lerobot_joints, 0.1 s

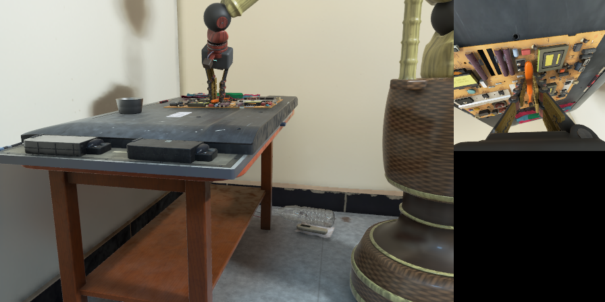R joints -79 37 34 56 -35 58 130, 295 688 692, 47 -8 -88, 47 87 17, 15. Torso joints 6. Camera -1047 951 806, 95 -21 -22, -22 -98 -1
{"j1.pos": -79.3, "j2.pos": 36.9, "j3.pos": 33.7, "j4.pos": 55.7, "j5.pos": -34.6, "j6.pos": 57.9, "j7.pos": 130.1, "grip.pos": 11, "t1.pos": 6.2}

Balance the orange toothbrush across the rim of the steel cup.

{"j1.pos": -79.5, "j2.pos": 35.1, "j3.pos": 33.2, "j4.pos": 56.5, "j5.pos": -34.4, "j6.pos": 58.1, "j7.pos": 127.1, "grip.pos": 6, "t1.pos": 6.3}
